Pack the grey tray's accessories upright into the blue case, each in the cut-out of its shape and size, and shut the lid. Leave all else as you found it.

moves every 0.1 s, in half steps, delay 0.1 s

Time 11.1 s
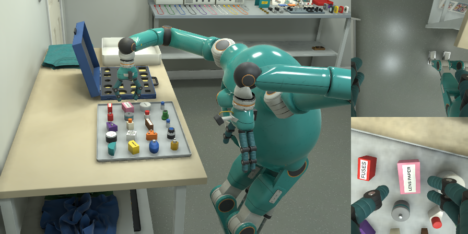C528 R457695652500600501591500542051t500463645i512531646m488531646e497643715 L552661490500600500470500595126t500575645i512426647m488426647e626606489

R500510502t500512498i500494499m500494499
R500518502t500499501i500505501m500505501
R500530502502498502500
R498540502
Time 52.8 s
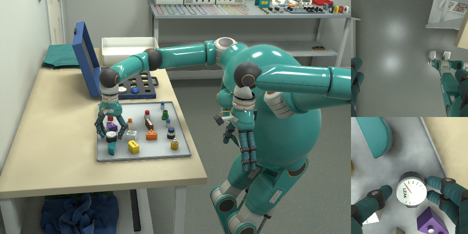C528 R448705587500600501404499529046t500468646i512531647m488531647e483651652 L552661490500600500470500595126t500575645i512426647m488426647e626606489

Rt500506500i500495500m500495500
Rt500506500i500495500m500500499
Rt500501500i500499500m500499500
Rt500504499i500497499m500496499
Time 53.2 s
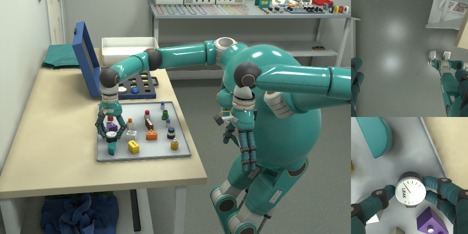C528 R448705587500600501404499529037t500473646i512527647m488527647e483651652 L552661490500600500470500595126t500575645i512426647m488426647e626606489

Rt500507498i500494499m500492499
Rm500493499
Rt500507498i500494499
R500500500
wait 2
R500484500
R500464506
R502440526498504500500
R508430554500512500500
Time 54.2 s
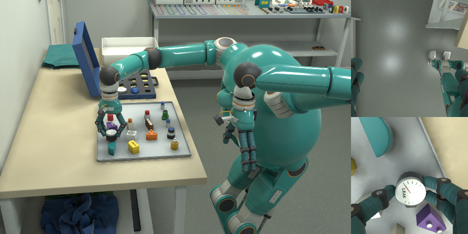C528 R447701587499600501404499529037t500473646i512527647m488528647e482649653 L552661490500600500470500595126t500575645i512426647m488426647e626606489

R510436586500526500500t500508498i500494498m500493498
R513452609500540500500t500509497
R516472625502554498500t500510497i500493498m500492498
R519486627502564498500
